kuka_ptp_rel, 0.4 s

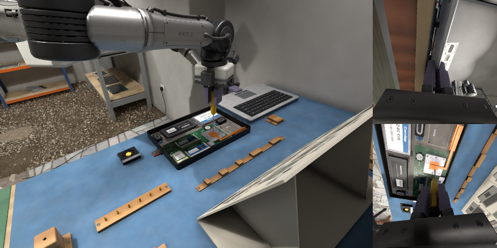R joints 90 30 -100 87 90 -80 -16, 580 -141 149, 0 0 -100, 95 -30 0, 16. L joints 53 42 -93 69 -121 -36 100, 639 231 12, 75 -66 0, 0 0 100, 5. Torso joints 297. Base. Camera 659 -672 406, -26 80 -54, 96 26 -7

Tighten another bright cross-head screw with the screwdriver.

R: PTP_REL {A1 -0.49, A2 -1.49, A3 0.25, A4 0.22, A5 -0.67, A6 0.25, A7 -45.17}
R: GRIP(0.0)
L: PTP_REL {A1 -0.10, A2 -0.19, A3 -0.11, A4 -0.39, A5 -0.10, A6 -0.26, A7 0.13}
L: GRIP(0.0)
SET_torso({t1 1.9})
